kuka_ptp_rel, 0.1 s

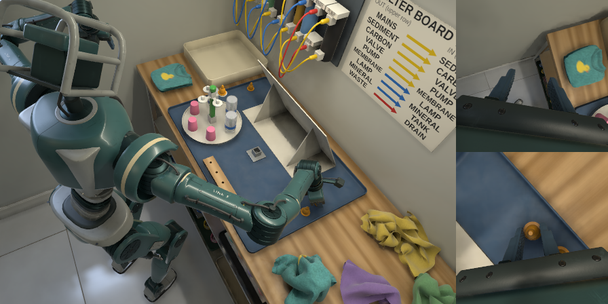R joints 83 82 -103 85 -115 59 71, 444 -608 874, 23 -35 -91, -83 -56 0, 28. L joints 102 82 -81 126 79 -100 -105, 398 391 1091, 35 24 -91, 57 -82 0, 59. Torso joints 403. Base. Camera -227 -614 1877, 51 31 -80, 58 -81 6

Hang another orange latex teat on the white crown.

R: GRIP(15.7)
L: GRIP(59.2)
